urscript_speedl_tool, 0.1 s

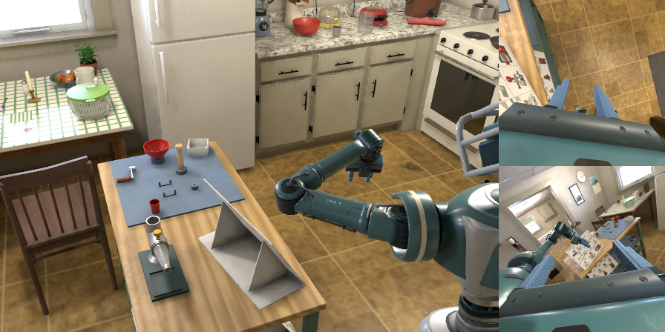R 760 719 1302, -98 7 19, 20 28 94, 110. L 363 905 1333, 4 90 43, 100 0 -9, 45. Base. Camera 1248, 0 54 84, 100 0 0

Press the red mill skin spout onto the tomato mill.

speedl(in_tool([0.000, 0.000, 0.000, 0.00, 0.00, 0.00]), a=5) # right
rq_move(0) # right
speedl(in_tool([0.000, 0.000, 0.000, 0.00, 0.00, 0.00]), a=5) # left
rq_move(150) # left
set_base([0.261, -0.125, 0.16])
